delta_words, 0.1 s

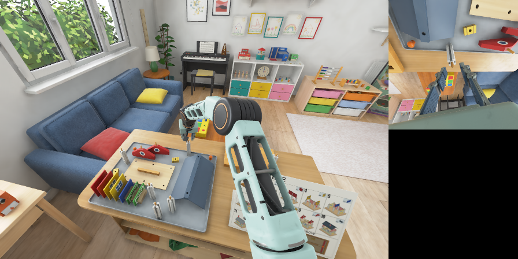R -38 643 707, -5 92 40, -99 0 -12, 40. Base. Camera 809, 0 63 77, 100 0 0

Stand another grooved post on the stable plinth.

R down 21 B500500500
